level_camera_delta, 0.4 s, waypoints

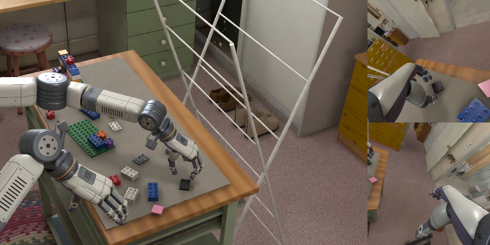R -164 919 857, 0 100 0, 100 0 -9, 96, tips 15 -12 123, 21 106 124, 4 106 125, -13 107 122, -28 104 102. L 43 1149 1240, 0 100 0, -99 0 17, 42, tips 15 -18 124, 23 -75 125, 6 -76 126, -10 -40 66, -22 -39 60. Base. Camera 1214, 2 61 79, 100 -4 0

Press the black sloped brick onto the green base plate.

R500500501 L506510497501499499500t500500499i500499500m500500500r500500500l500500500 B500500500
